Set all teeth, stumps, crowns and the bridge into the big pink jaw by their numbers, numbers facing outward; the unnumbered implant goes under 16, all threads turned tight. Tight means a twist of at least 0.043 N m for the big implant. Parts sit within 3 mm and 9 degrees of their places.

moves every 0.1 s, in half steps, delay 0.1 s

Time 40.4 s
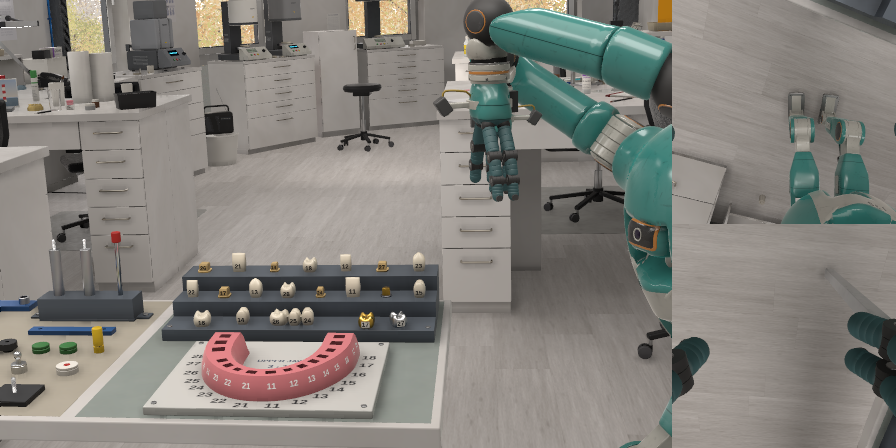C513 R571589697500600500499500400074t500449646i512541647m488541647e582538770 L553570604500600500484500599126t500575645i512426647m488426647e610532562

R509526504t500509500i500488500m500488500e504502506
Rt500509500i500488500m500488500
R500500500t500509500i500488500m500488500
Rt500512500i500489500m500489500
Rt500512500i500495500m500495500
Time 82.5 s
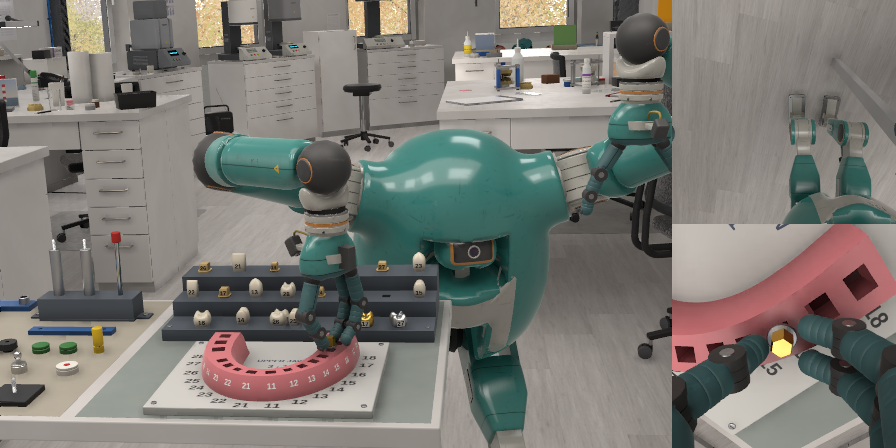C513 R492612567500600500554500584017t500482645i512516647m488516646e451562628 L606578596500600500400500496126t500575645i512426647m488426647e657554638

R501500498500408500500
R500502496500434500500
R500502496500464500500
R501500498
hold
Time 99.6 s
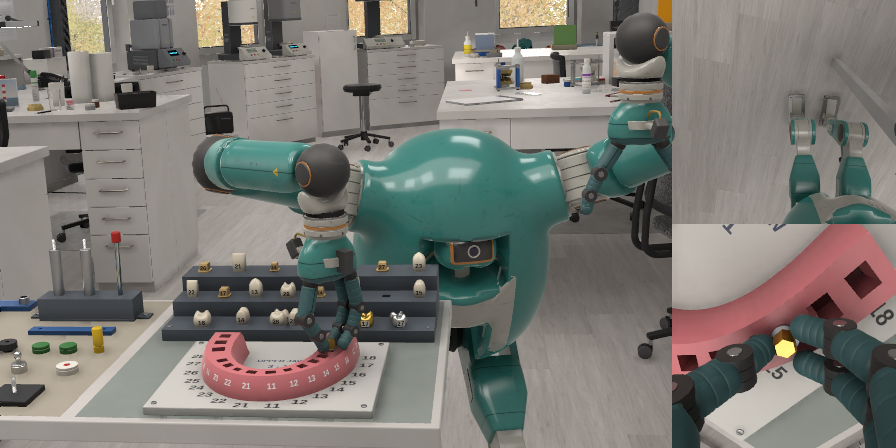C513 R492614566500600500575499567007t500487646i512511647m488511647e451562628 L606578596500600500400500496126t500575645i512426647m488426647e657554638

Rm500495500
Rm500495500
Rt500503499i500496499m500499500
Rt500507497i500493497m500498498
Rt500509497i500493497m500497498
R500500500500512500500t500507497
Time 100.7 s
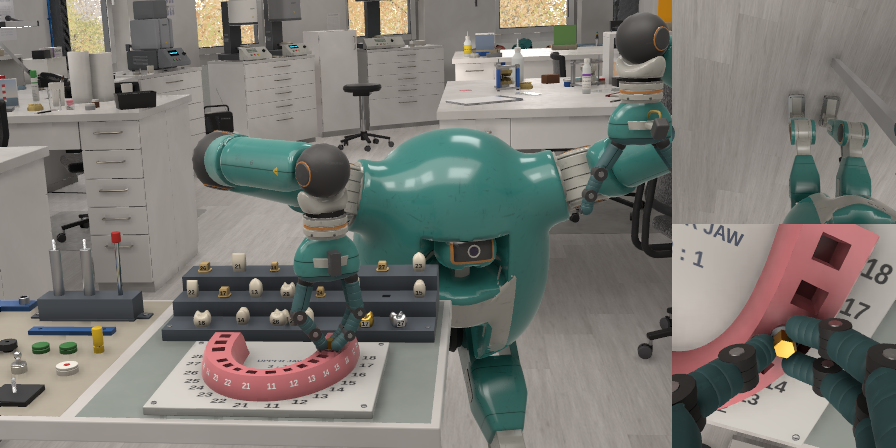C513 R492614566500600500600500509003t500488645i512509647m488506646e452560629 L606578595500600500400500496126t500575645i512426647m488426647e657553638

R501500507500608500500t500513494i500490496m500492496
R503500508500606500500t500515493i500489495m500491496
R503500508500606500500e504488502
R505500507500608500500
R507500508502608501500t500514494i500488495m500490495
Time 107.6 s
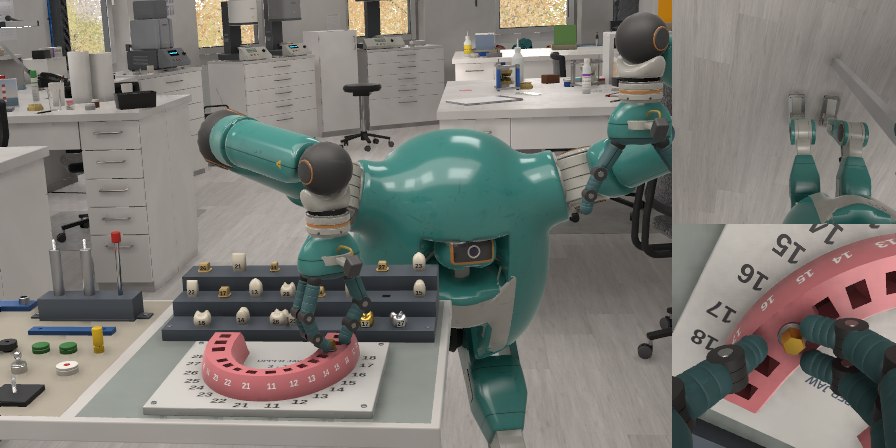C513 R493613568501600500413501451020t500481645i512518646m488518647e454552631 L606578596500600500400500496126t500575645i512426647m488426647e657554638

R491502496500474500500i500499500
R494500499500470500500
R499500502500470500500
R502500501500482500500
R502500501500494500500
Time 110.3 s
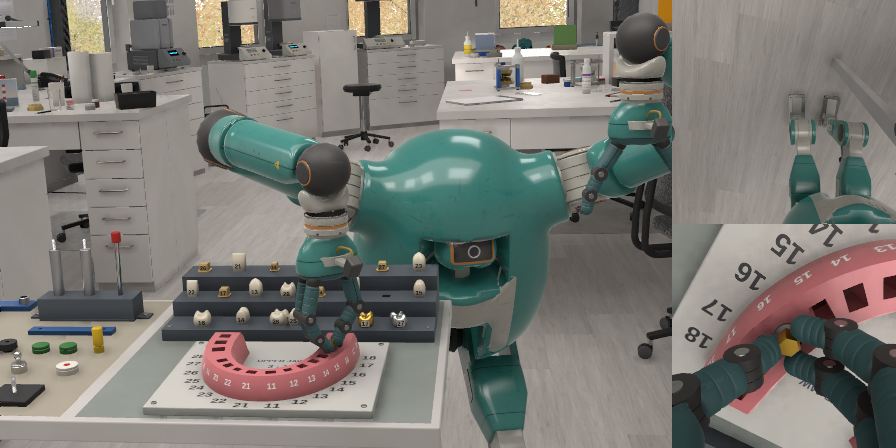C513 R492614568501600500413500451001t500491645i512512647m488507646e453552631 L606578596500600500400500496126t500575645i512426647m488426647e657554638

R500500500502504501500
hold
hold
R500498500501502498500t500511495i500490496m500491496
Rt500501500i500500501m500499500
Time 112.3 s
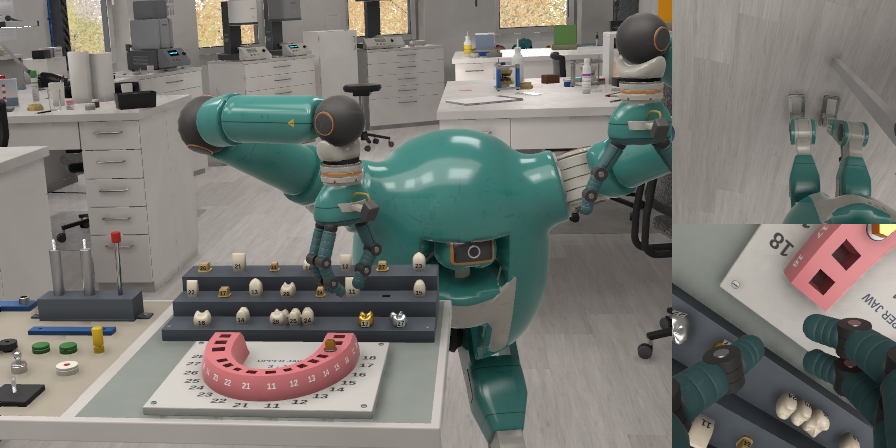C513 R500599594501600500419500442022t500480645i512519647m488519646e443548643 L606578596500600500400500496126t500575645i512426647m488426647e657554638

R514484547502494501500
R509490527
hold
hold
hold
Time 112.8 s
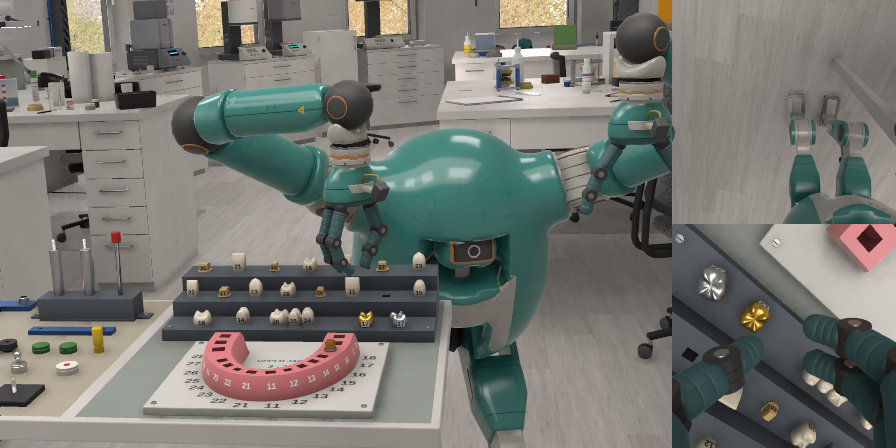C513 R502596601501600500420500440022t500480645i512519647m488519646e442548644 L606578596500600500400500496126t500575645i512426647m488426647e657553638

hold
R484502510500504500500t500499500i500499500
R464506522500510500500t500503499i500496499m500497499
R435510541501520498500t500501500i500499500m500499500e444532548
R410516555501532498500t500504499i500496499m500497499
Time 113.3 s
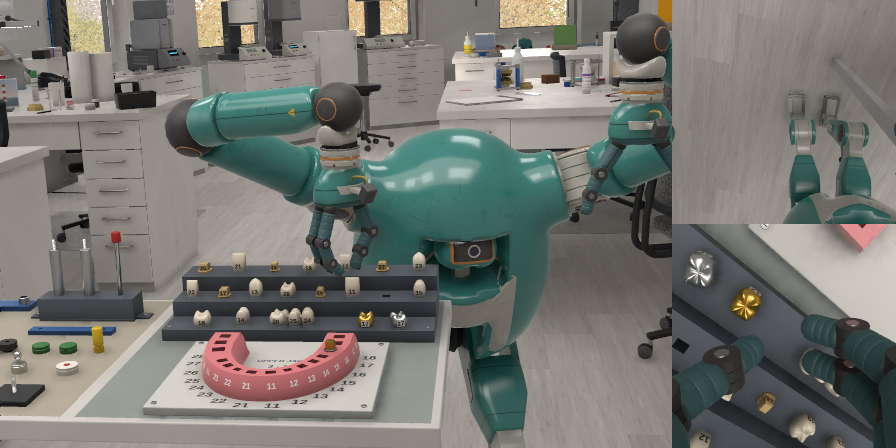C513 R494598606501600500415501447019t500481645i512517646m488517646e435551650 L606578596500600500400500496126t500575645i512426647m488426647e657554638

R393518565500546500500t500509497i500493497m500493498
R392518569500554500500t500499501i500501500m500501501
R389518569500562500500i500504501
R389522569502566501500t500495502
R392526567502552501500
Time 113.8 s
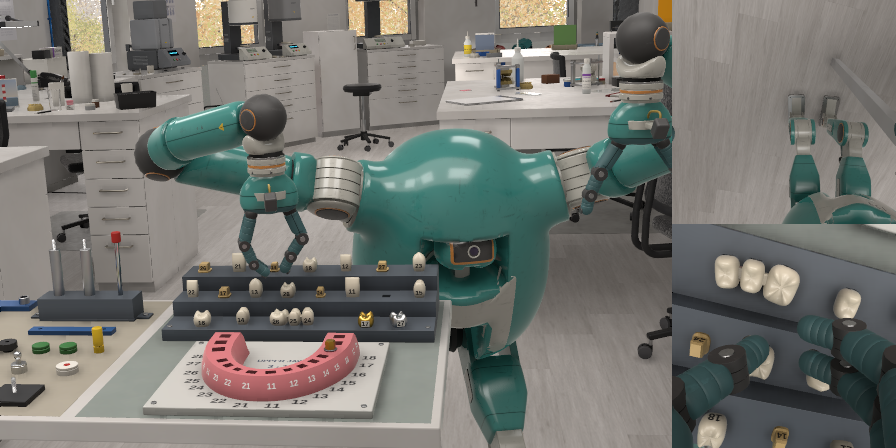C513 R464603625502600499400502497019t500481645i512517646m488517647e417567679 L606578596500600500400500496126t500575645i512426647m488426647e657554638

R402526561502534501500e484540608
R431524544502518501500
R461522525
R482514509
R495504502
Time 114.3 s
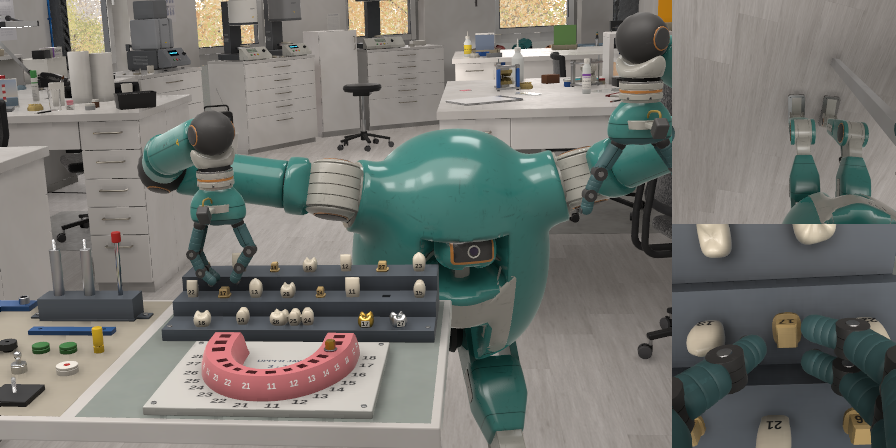C513 R447609635501600500401501514020t500481645i512518646m488518647e415574698 L606578596500600500400500496126t500575645i512426647m488426647e657554638

R500500500
hold
R500502500
R502508501
R504516504499500502500
R503520504
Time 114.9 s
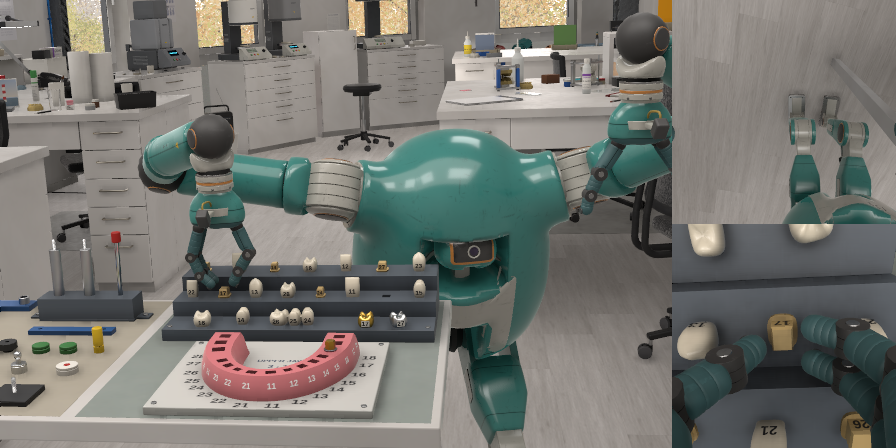C513 R448611636500600500401500513020t500481645i512518646m488518647e415574699 L606578596500600500400500496126t500575645i512426647m488426647e657554638

R502518501
R500512500
hold
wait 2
Rt500505500i500496500m500495500
hold
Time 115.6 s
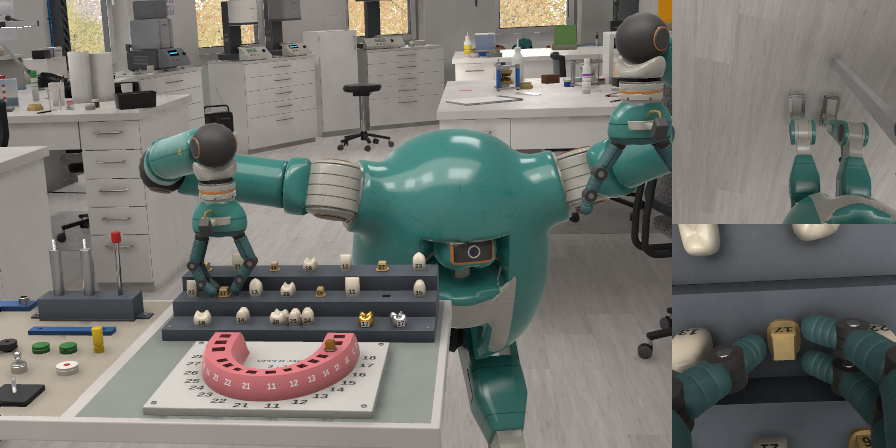C513 R448614636500600500401500513020t500481645i512518646m488518647e415574700 L606578596500600500400500496126t500575645i512426647m488426647e657554638

Rt500505500i500496500m500494500
Rt500505500i500496500m500494500
Rt500499500i500495500m500494500
Rt500502499i500499500m500498499
Rt500506498i500498499m500496498
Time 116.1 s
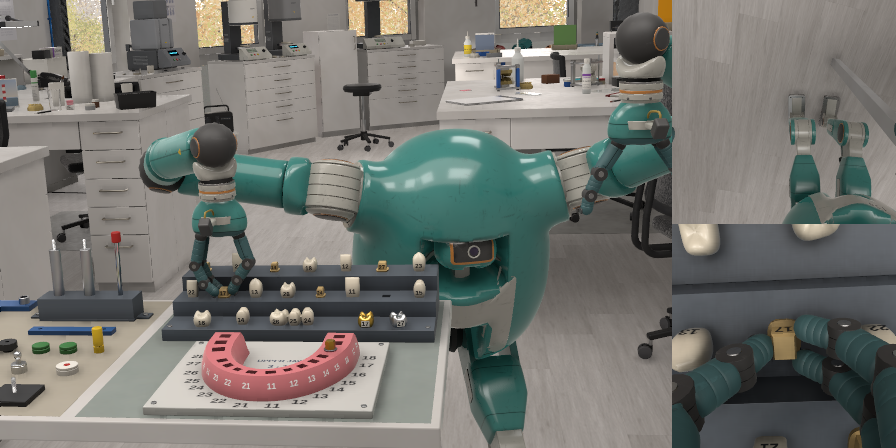C513 R448613636500600499401500513010t500485646i512513647m488511648e415574700 L606578596500600500400500496126t500575645i512426647m488426647e657554638

Rt500508497
R500492500i500496498m500495498
R500478500t500506498
R502464496
R505452494
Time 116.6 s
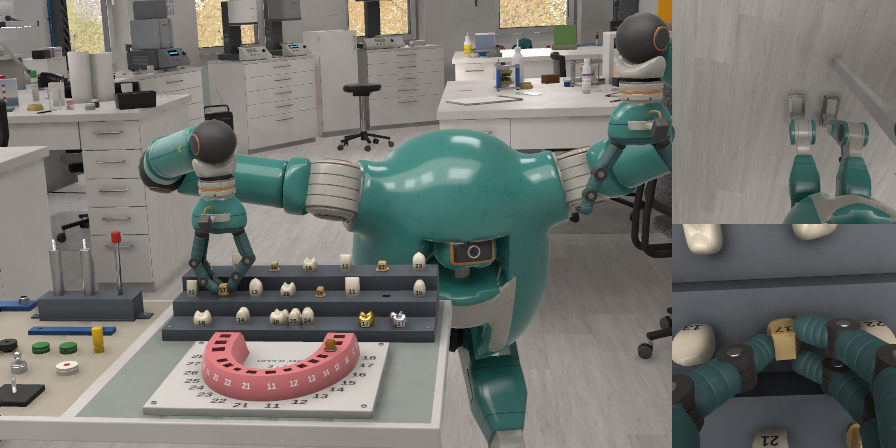C513 R448610636500600499401500513009t500487645i512513646m488512647e415573699 L606578596500600500400500496126t500575645i512426647m488426647e657554638

R520452474
R540460446500494500500
R556474425502474501500
R562488417502442501500
R566498414500422500500
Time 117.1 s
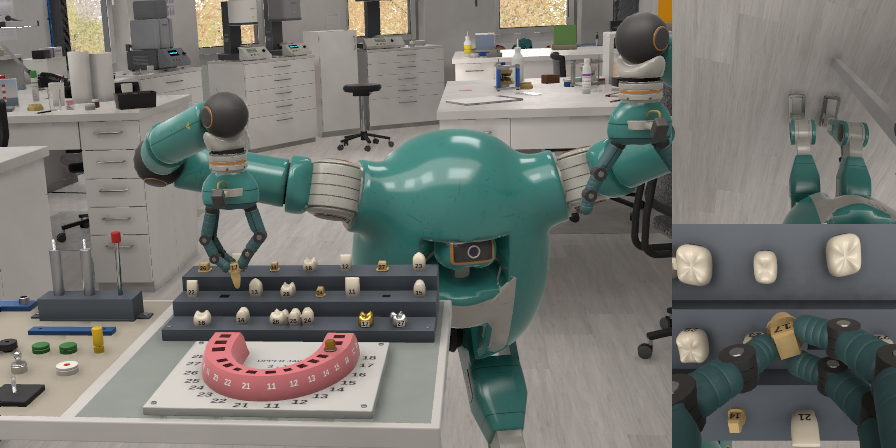C513 R459600621500600501400500491006t500488645i512513646m488509646e418565677 L606578596500600500400500496126t500575645i512426647m488426647e657554638

R566504413498414499500
R567508411498414499500i500495498m500499499e543476405
R569510407498416499500
R572510406498418499500
R573512405500422500500
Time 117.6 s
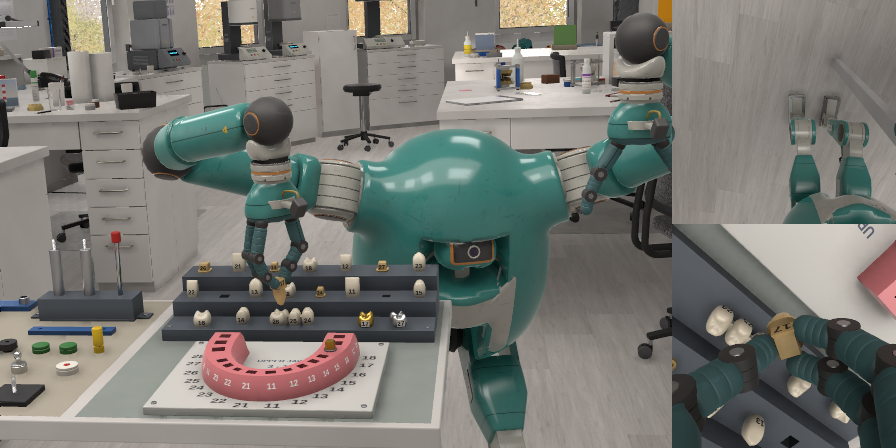C513 R476601598500600500432500427006t500488645i512513646m488509646e431560650 L606578596500600500400500496126t500575645i512426647m488426647e657554638

R568512409500434500500
R561510419498446499500
R548508435497460501500e555500449
R533504456497476501500m500500501e541494467
R518500478498490499500
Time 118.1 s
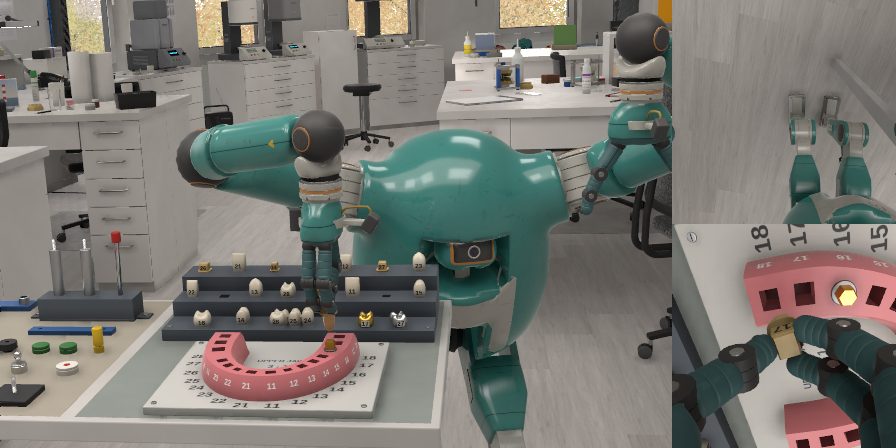C513 R493604576500600501477500403006t500488645i512513646m488509645e448560632 L606578595500600500400500496126t500575645i512426647m488426647e657554638

R506500492
hold
hold
hold
R499502502493510501500
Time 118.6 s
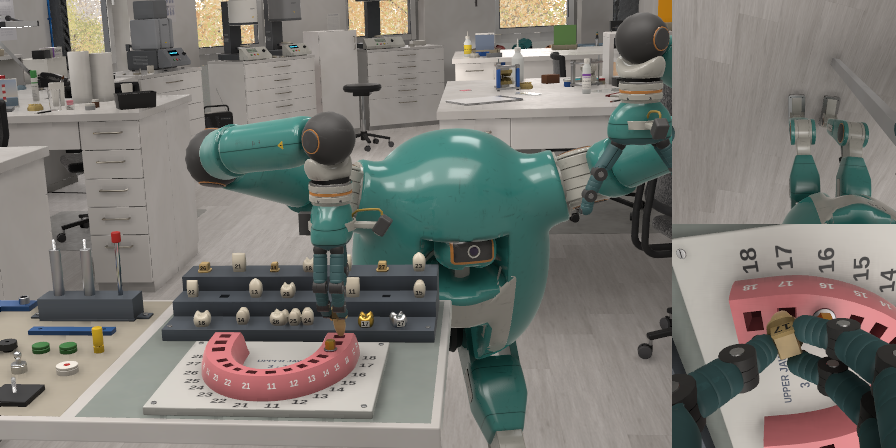C513 R494604574500600500480500402006t500488645i512513646m488509646e448560631 L606578596500600500400500496126t500575645i512426647m488426647e657554638

R497504501487520500500
R496508503479528501500
R498516504477530502500
R498528504486520502500
R499538502
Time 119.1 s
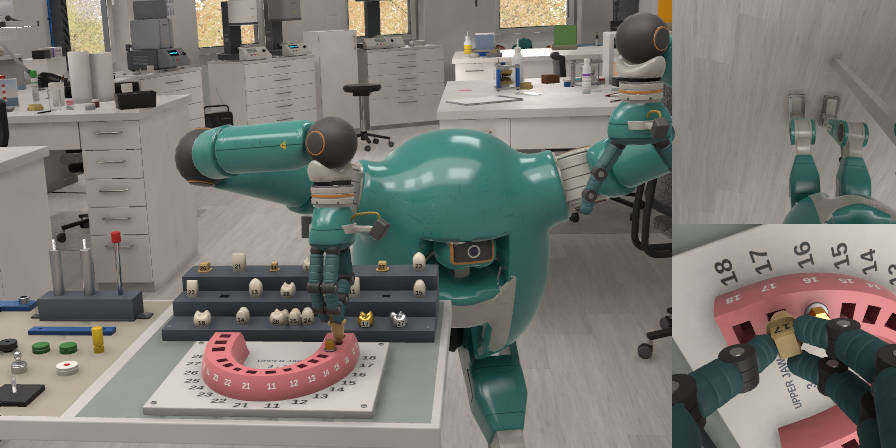C513 R494608575497599484459485410006t500488645i512513646m488509646e443560635 L606578596500600500400500496126t500575645i512426647m488426647e657554638

R500534500
R501522498
R501512498
hold
hold
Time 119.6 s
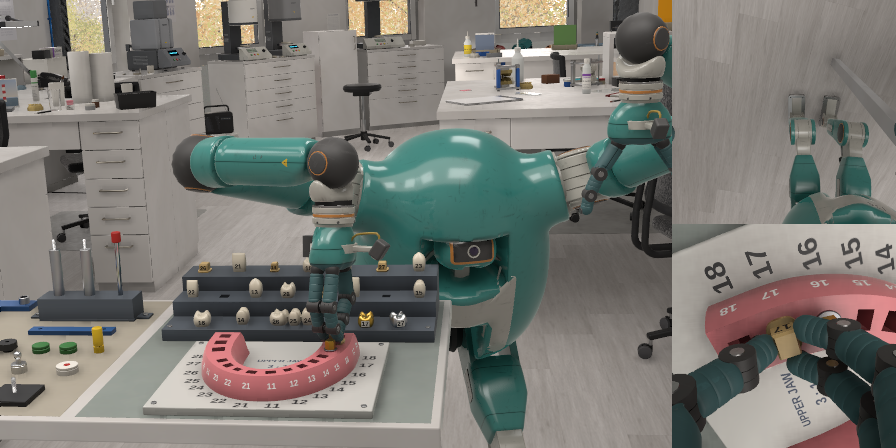C513 R493613575497599484459485410006t500488645i512513646m488509646e442562635 L606578596500600500400500496126t500575645i512426647m488426647e657554638

Rt500504499
R502498501t500501500i500498500
R502496501t500499500i500501500m500501500
R500494500t500498500i500502500m500502500
R496484507t500497500i500503500m500504500
R491476522t500496500i500504500m500504500
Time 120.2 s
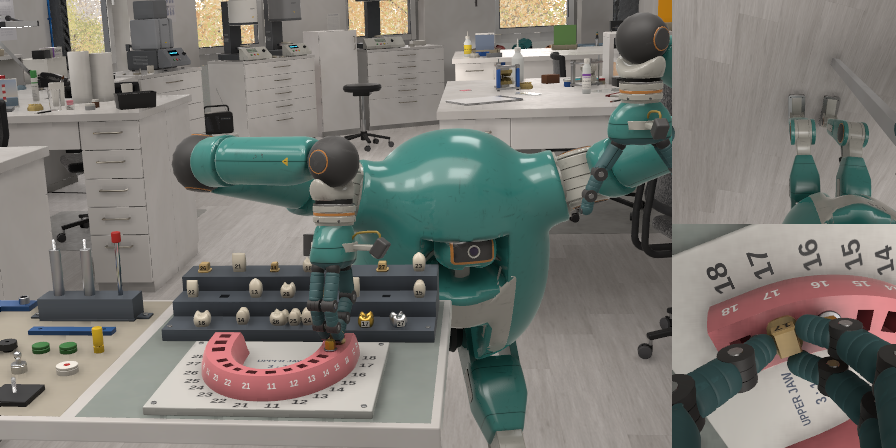C513 R494612575497599484459485410009t500486645i512515647m488510646e442562636 L606578596500600500400500496126t500575645i512426647m488426647e657554638

R480472557500494500500i500501500m500506500
R468472589503482499500e447488565
R463478596504450500500t500499500
R466486590509418500500
R467492588511404501500
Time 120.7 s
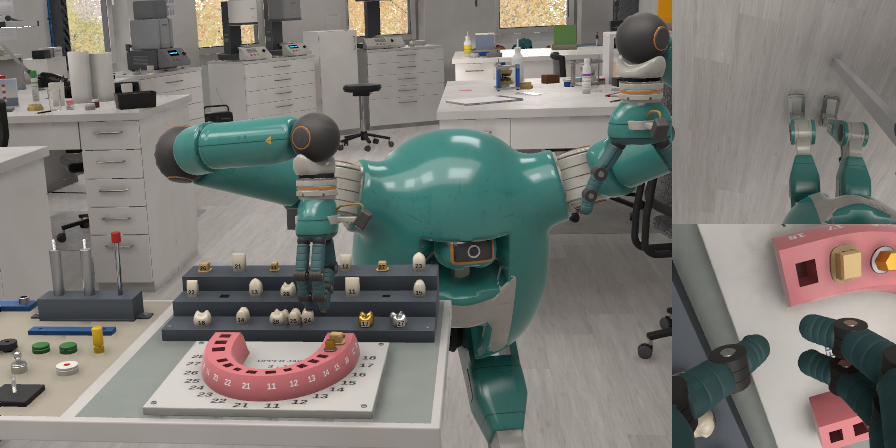C513 R486605597502599487494487401017t500483645i512517647m488516646e429561652 L606578596500600500400500496126t500575645i512426647m488426647e657554638

R467494588510402503500
R465494596509400504500
R463492605508400506500
R459494612505402507500
R458494615505404507500
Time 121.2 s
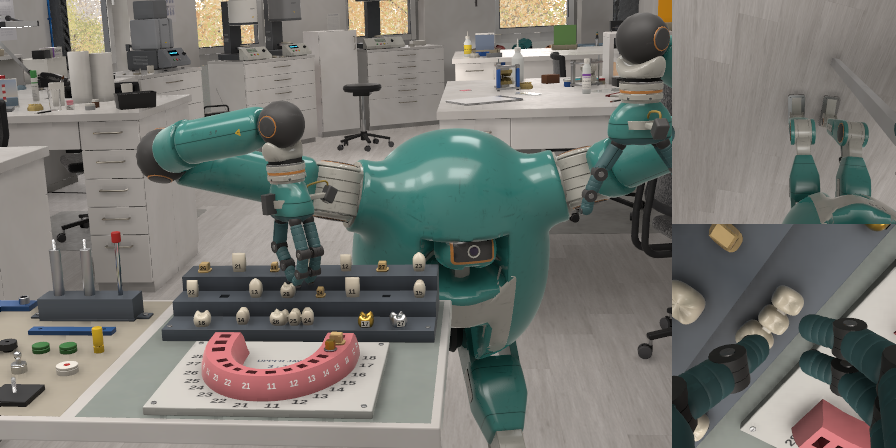C513 R477604621505600496570494429017t500483645i512517647m488517646e419564674 L606578596500600500400500496126t500575645i512426647m488426647e657554638

R460494614504416506500e478524597
R464494603504432506500e483532588
R473496576503456504500
R483498547503476504500
R491498522502490501500
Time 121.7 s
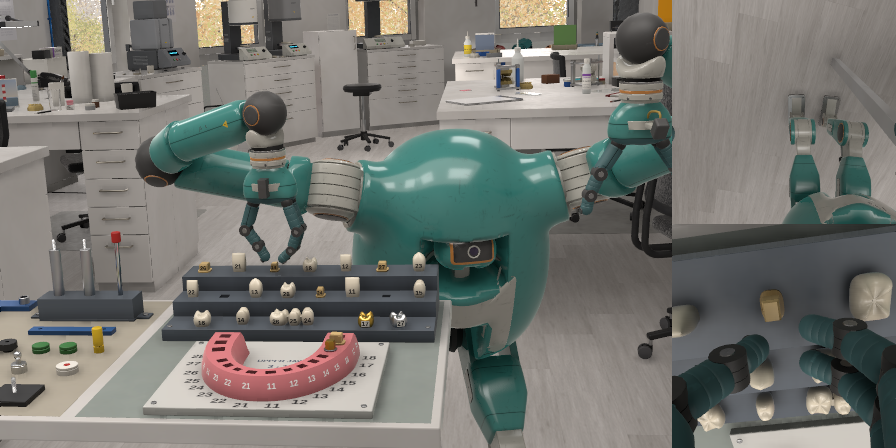C513 R468603647501600499599499483017t500483645i512517647m488517646e415570695 L606578596500600500400500496126t500575645i512426647m488426647e657554638

hold
R500500500
hold
R501502498t500501500i500499500
R503510499m500499500
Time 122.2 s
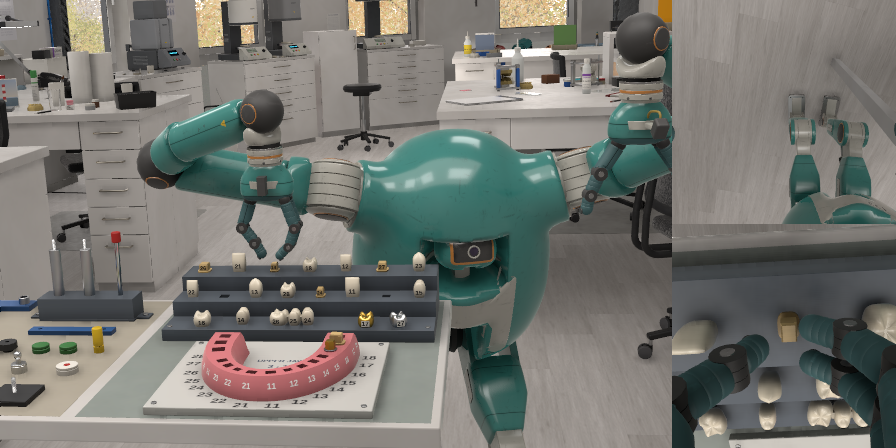C513 R467603649501600500599499486017t500483645i512517647m488517646e415571696 L606578596500600500400500496126t500575645i512426647m488426647e657554638

R504518500501500503500
R503522499
R503522499
R500514500
hold
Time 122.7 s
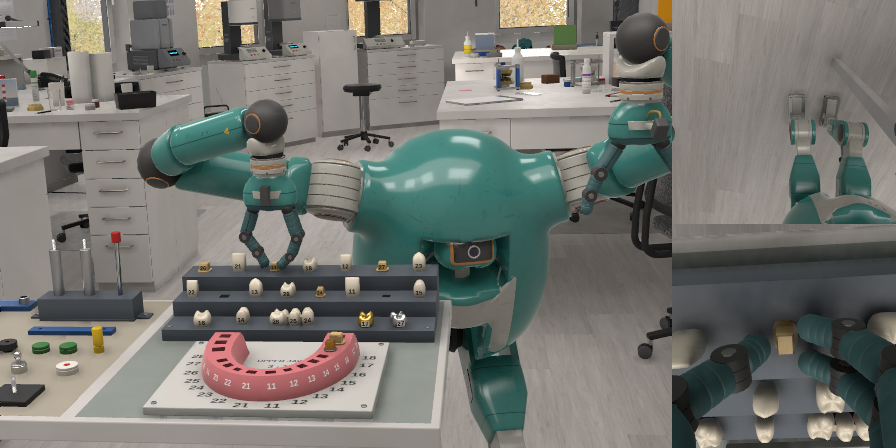C513 R468607649499600500599501486015t500483645i512516647m488516646e415571696 L606578596500600500400500496126t500575645i512426647m488426647e657554638

hold
Rt500504500i500496500m500496500
Rt500505500i500495500
Rt500505500i500495500m500496500
Rt500505500i500495500m500495500
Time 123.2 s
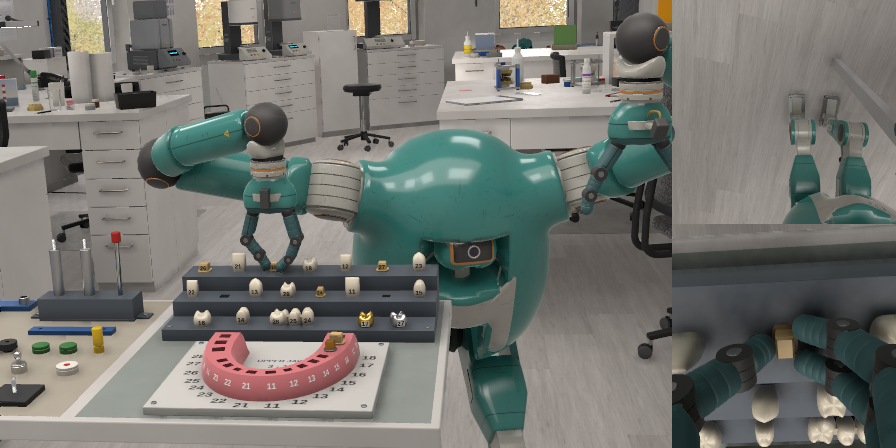C513 R468608649500600500599500486008t500488646i512512647m488512646e415571696 L606578596500600500400500496126t500575645i512426647m488426647e657554638

Rt500501500i500499500
Rt500500499m500495500
Rt500504498i500497498m500499499
Rt500507498i500494498m500498499
R500498500t500506498i500495498m500500499
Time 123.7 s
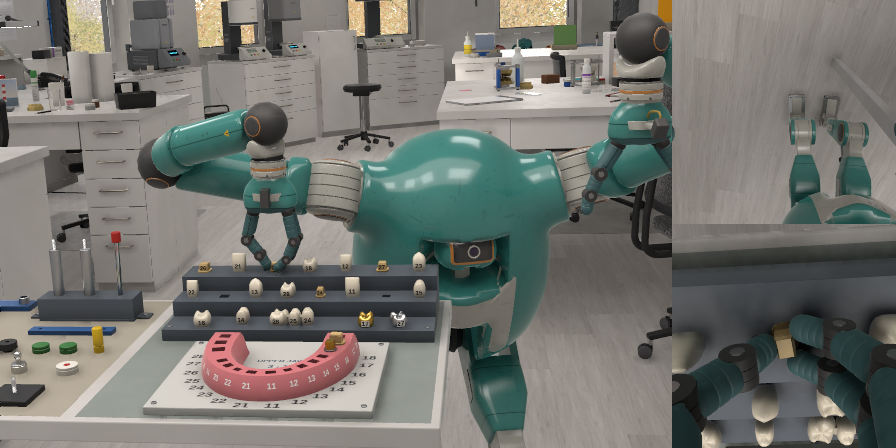C513 R468608649500600500599500486005t500489645i512511647m488509646e415571696 L606578596500600500400500496126t500575645i512426647m488426647e657554638

R500484500i500496499m500499499
R501470498m500498499
R503456495
R504446484i500495498
R511450452i500494498m500497499
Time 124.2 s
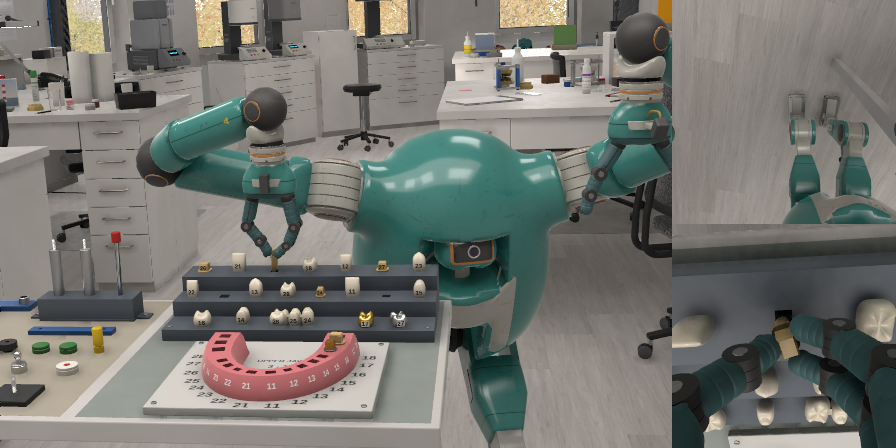C513 R468598647500600500599500486004t500490645i512512647m488510646e416569691 L606578596500600500400500496126t500575645i512426647m488426647e657554638

R517462417500496500500
R522482395500478500500t500503499i500495498m500499499
R524498386500460500500
R524508382500450500500t500504499i500495498m500498499e534482405
R524514380499446502500t500505498i500494498e537484413
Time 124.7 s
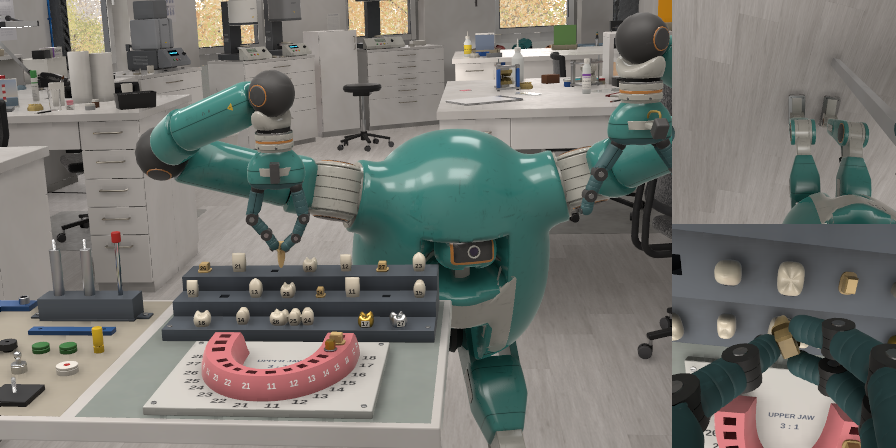C513 R474594619500600501599500511003t500490645i512511647m488509646e422562665 L606578596500600500400500496126t500575645i512426647m488426647e657554638

R524518380497446501500e542490416
R524522382498450499500e545498420
R524524382498452499500m500499500e549504421
R522524381497452501500e556508421
R522524381497456501500e564508422
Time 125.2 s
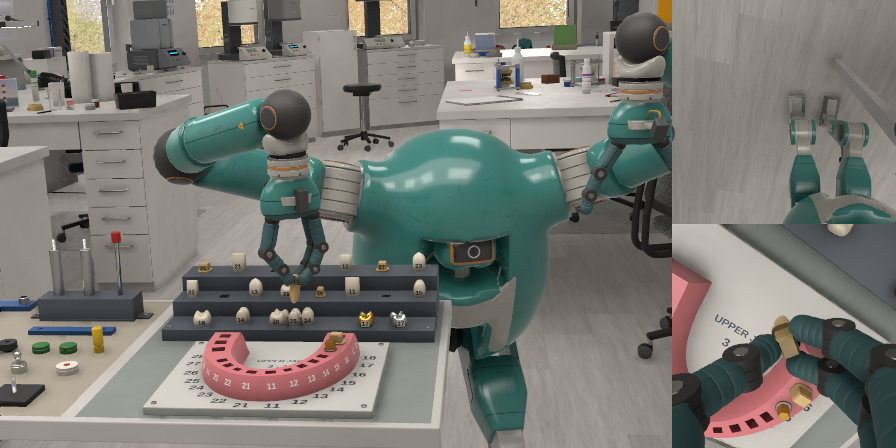C513 R480599587500600501583499556002t500490645i512511647m488508646e436561642 L606578596500600500400500496126t500575645i512426647m488426647e657554638

R524522382497460501500e572510424
R522520390497466501500e575512430
R518518402497472501500e575512439
R512514428497480501500e560510456
R507508454497490501500e543502472
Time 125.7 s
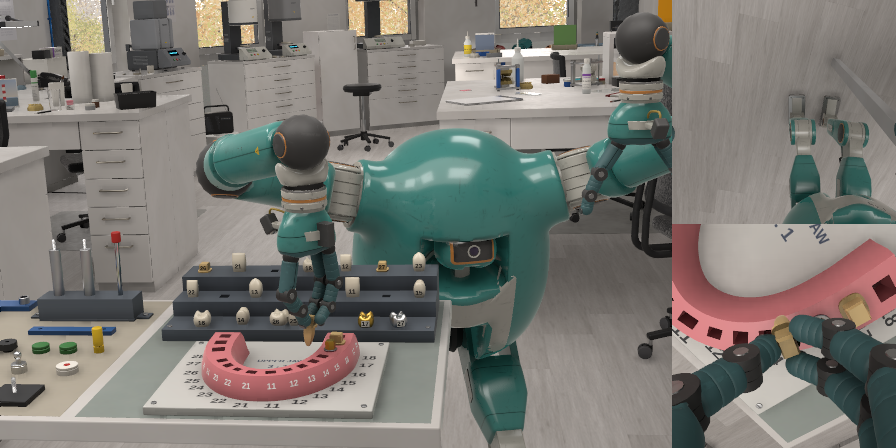C513 R486604559500600501564499577002t500490645i512511647m488508646e456564624 L606578595500600500400500496126t500575645i512426647m488426647e657553638

R502502479497496501500
R501500494
hold
hold
R499502497503510495500
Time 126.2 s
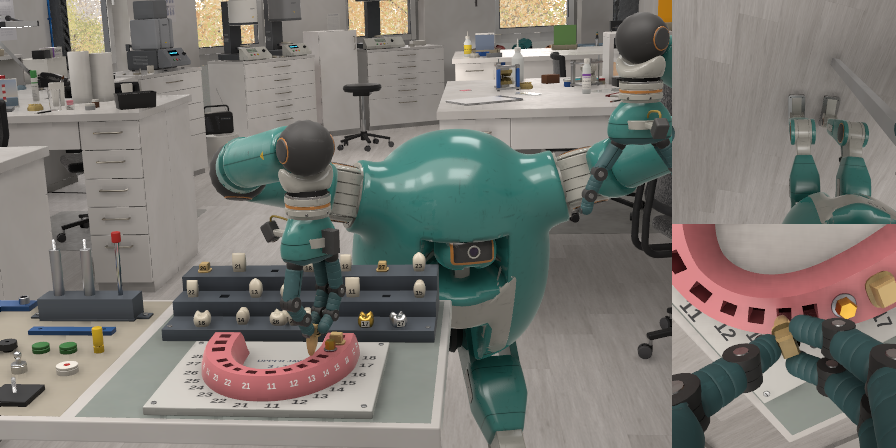C513 R486605557500600500562500578002t500490645i512511647m488508646e459564623 L606578596500600500400500496126t500575645i512426647m488426647e657554638

R497504496505522489500
R495510497507532486500i500493497
R496516498506534483500
R496528498504522488500
R498538499
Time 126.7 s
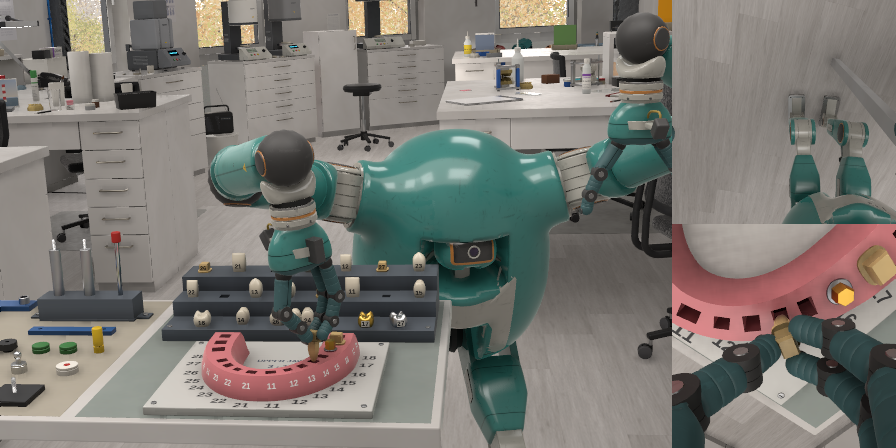C513 R486609556512599504579488561002t500490645i512511647m488508646e457568623 L606578596500600500400500496126t500575645i512426647m488426647e657554638

R500532500
R500522500
R500512500
hold
hold
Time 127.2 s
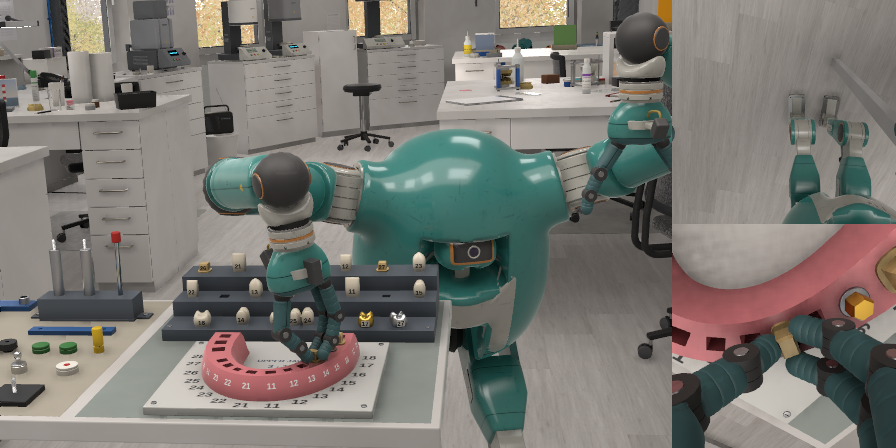C513 R486614556512599504579488561002t500490645i512511647m488508646e456570623 L606578596500600500400500496126t500575645i512426647m488426647e657554638

R500502500t500502499i500497499
R500500500t500500501i500499500m500499500
Rt500498500i500501500m500502500
R500496500t500497500i500503500m500503500
R500484504t500496500i500504500m500505500
R501472516500502500500t500496500
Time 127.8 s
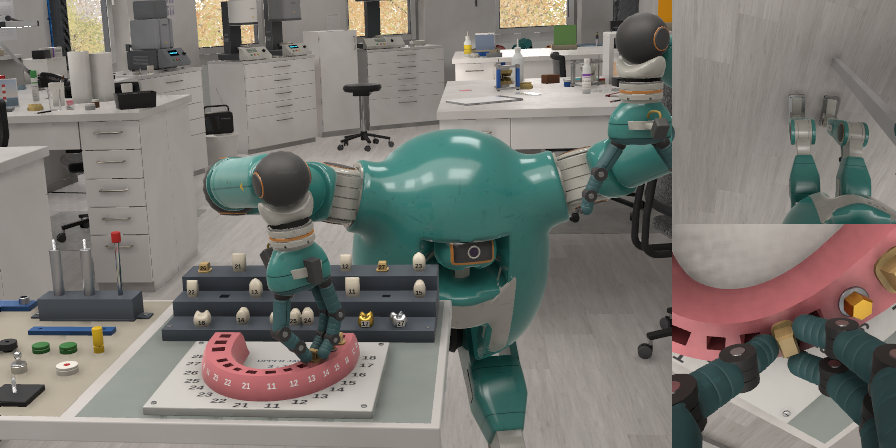C513 R486612556512599504579488561008t500487645i512514647m488511646e456569623 L606578596500600500400500496126t500575645i512426647m488426647e657554638

R502466555t500497500i500502500m500504501e456476534
R502468593500508500500t500497500e426476557
R501478613500528504500i500500499m500502500e420482570
R501492617501546507500m500502500e427484573
R504500621501554507500
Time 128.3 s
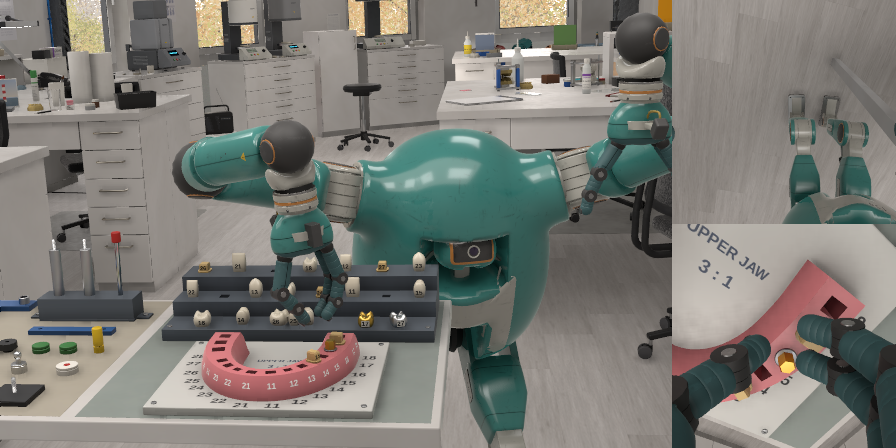C513 R486605580509600501590492544015t500483645i512516646m488515646e439564638 L606578596500600500400500496126t500575645i512426647m488426647e657554638

R505504628501556507500
R503506631503552508500
R503508631504548506500
R504508625504542504500
R504506616504536504500
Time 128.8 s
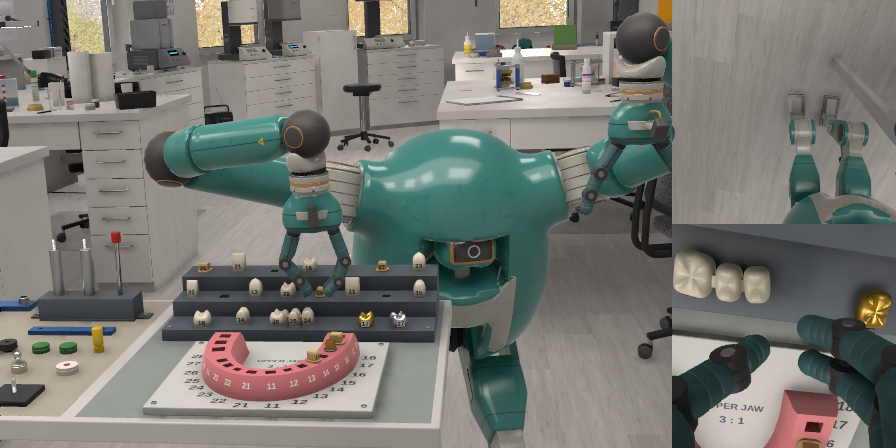C513 R487607615502600499600498499016t500483645i512516646m488516646e426563657 L606578596500600500400500496126t500575645i512426647m488426647e657554638

R502506590504524502500
R502504559502514501500
R501502530
R500500509503502499500
hold
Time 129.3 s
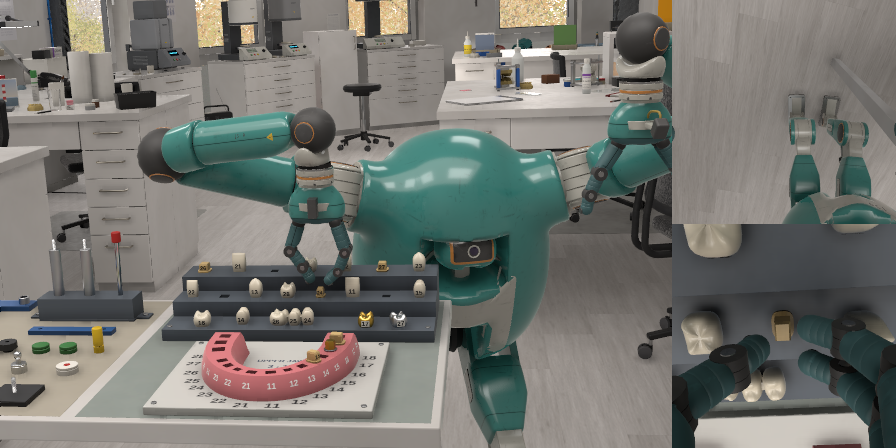C513 R488608630500600500599499486016t500483645i512516646m488516646e423563664 L606578596500600500400500496126t500575645i512426647m488426647e657554638

R500500500
hold
R500510500
R499520502500498500500
R497524501
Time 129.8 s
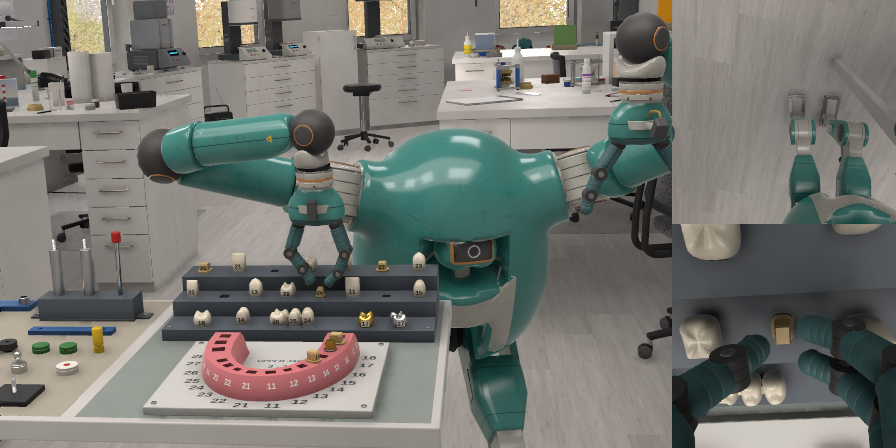C513 R487610630501600500599499486016t500483645i512516646m488516646e422563664 L606578596500600500400500496126t500575645i512426647m488426647e657554638

R500522500
R500514500
R500506500
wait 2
Rt500502500i500498500m500498500
Rt500505500i500496500m500496500
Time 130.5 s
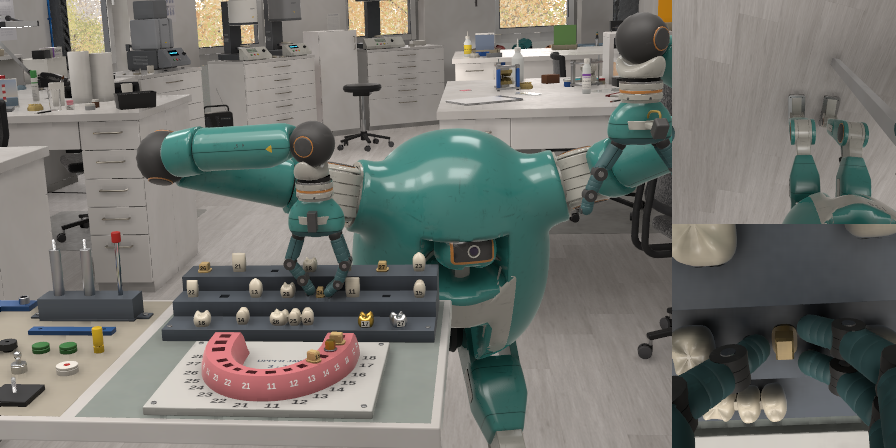C513 R487614630501600500599499486015t500483645i512515646m488515646e422564665 L606578596500600500400500496126t500575645i512426647m488426647e657554638

Ri500496500m500496500
Rt500505500i500496500m500495500
Rt500505500i500496500m500495500
Rt500499500i500498500m500495500
Rt500503499i500498499m500498499
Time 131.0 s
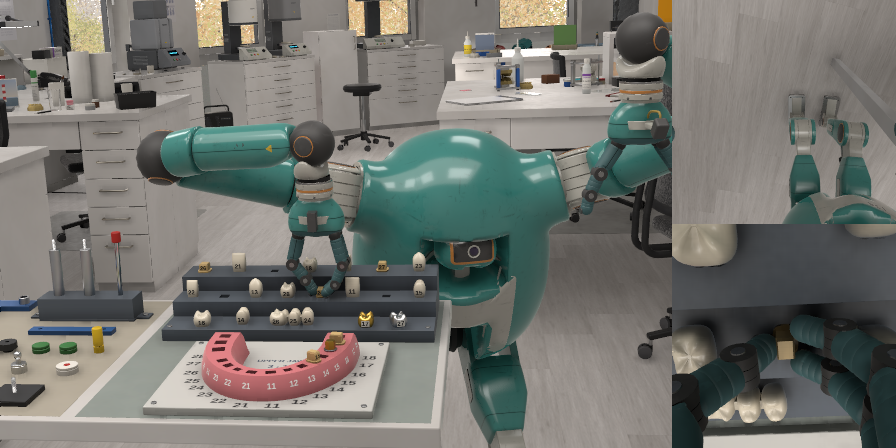C513 R487614630501600500599499486006t500488646i512512647m488511647e422564665 L606578596500600500400500496126t500575645i512426647m488426647e657554638

Rt500506497i500496498m500497498
R500500500t500506498i500498499m500499499
R500488500t500506498i500497499m500497499
R500474500i500496499
R499458497m500495498
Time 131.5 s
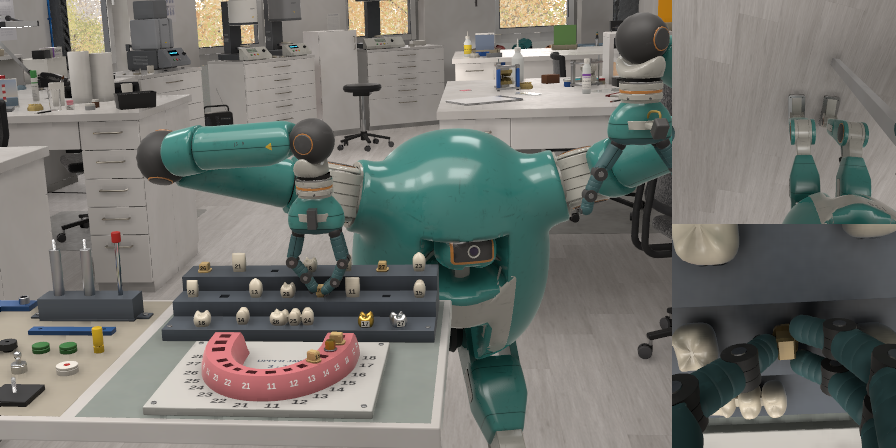C513 R487611630501600500599499486005t500489645i512511647m488511647e422563664 L606578596500600500400500496126t500575645i512426647m488426647e657554638

R498444495e506484496
R488438474
R475436447499502502500
R462454420499518502500i500495498
R456478401500540500500
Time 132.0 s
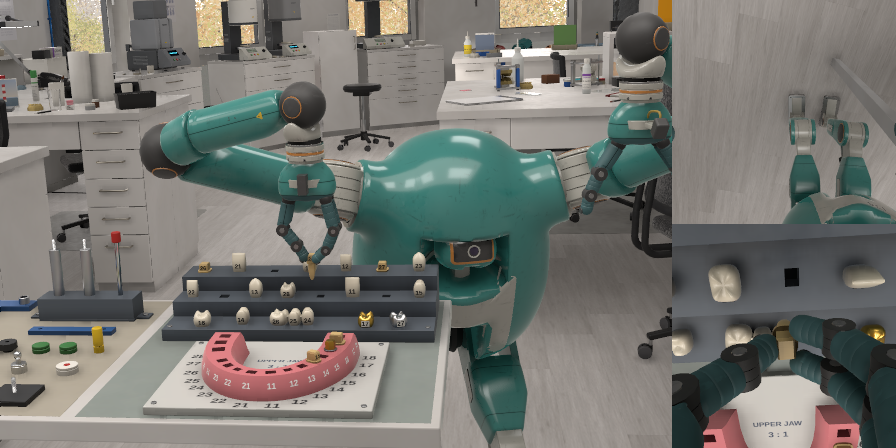C513 R482595619501600500598499481005t500489646i512511647m488511647e425560660 L606578596500600500400500496126t500575645i512426647m488426647e657554638

R450500394500556500500
R448512393499566502500
R448520393499566502500e522500462
R449524392499560502500
R451524393499556502500
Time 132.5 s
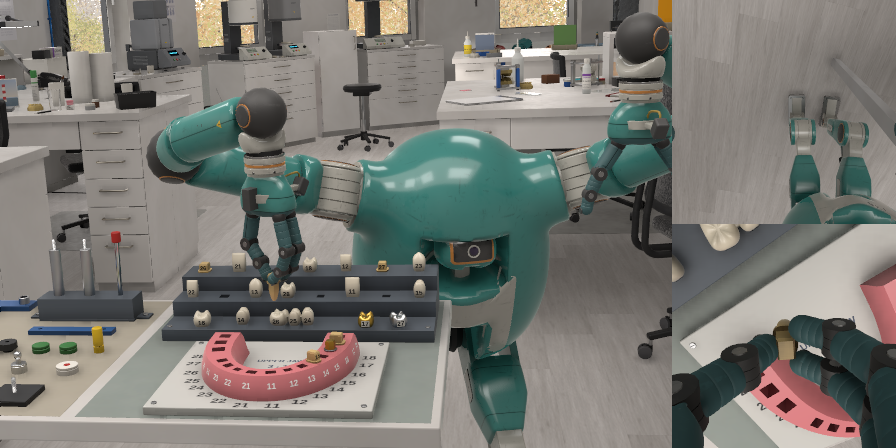C513 R468598590501600501573500431005t500489646i512511647m488511647e431561649 L606578596500600500400500496126t500575645i512426647m488426647e657553638

R449528392499554502500
R452526400496546503500
R456522409496538503500
R466518429499526502500e545502455
R479512453499514502500
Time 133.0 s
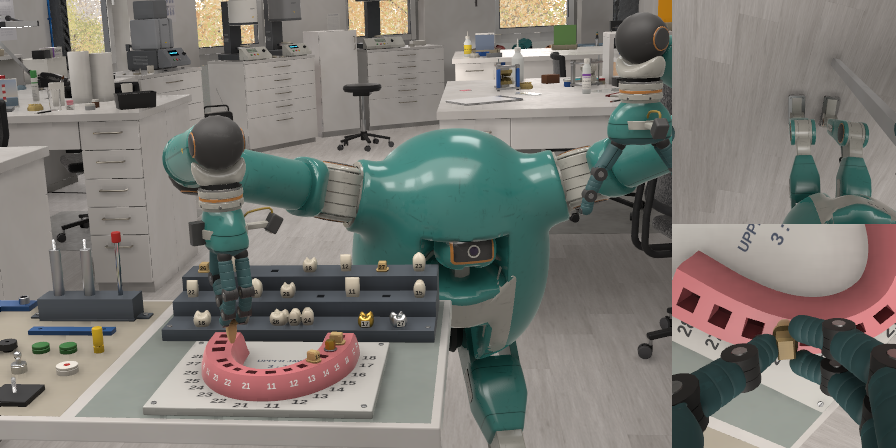C513 R456604564501600501541501409005t500489646i512511647m488511647e442564634 L606578596500600500400500496126t500575645i512426647m488426647e657554638

R489504477
R497502492497502501500
hold
hold
R497512501496502498500
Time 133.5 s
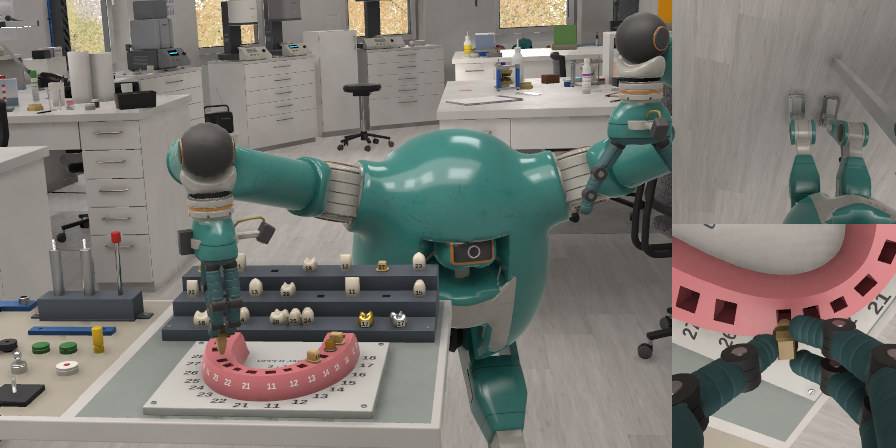C513 R455605561501600500538500408005t500489646i512511647m488511647e445564633 L606578596500600500400500496126t500575645i512426647m488426647e657554638

R496524503495502497500
R496532503496502498500
R500536500
R503532499
R500522500
